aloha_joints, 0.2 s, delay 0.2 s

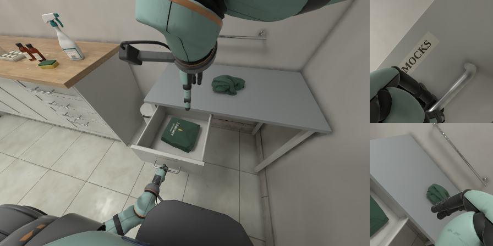R joints 143 35 -89 107 -112 94 -107, 399 73 525, 0 0 -100, 100 0 0, 81, tips 13 -10 103, 18 89 104, 3 90 105. L joints -19 29 -38 111 -71 -43 110, 324 192 61, 59 -1 -81, -81 2 -59, 0, tips 12 -36 103, 17 -45 105, 5 -42 105. Torso joints 213. Base. Head 14 43. Camera 157 24 719, 59 18 -79, 24 -97 -4
[-0.326, 0.508, -0.658, 1.932, -1.240, -0.742, 1.924, 0.00, 0.012, -0.036, 0.103, 0.017, -0.045, 0.105, 0.005, -0.042, 0.105, 2.498, 0.618, -1.561, 1.868, -1.961, 1.646, -1.866, 1.00, 0.013, -0.010, 0.103, 0.018, 0.089, 0.104, 0.003, 0.090, 0.105, 0.213, 0.000, 0.000, 0.000, 0.248, 0.749]

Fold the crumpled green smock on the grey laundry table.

[-0.293, 0.487, -0.639, 1.939, -1.141, -0.732, 1.826, 0.00, 0.016, -0.060, 0.090, 0.017, -0.028, 0.097, 0.005, -0.035, 0.100, 2.493, 0.619, -1.563, 1.866, -1.962, 1.643, -1.868, 1.00, 0.013, -0.010, 0.103, 0.018, 0.089, 0.104, 0.003, 0.090, 0.105, 0.214, 0.000, 0.000, 0.000, 0.248, 0.749]
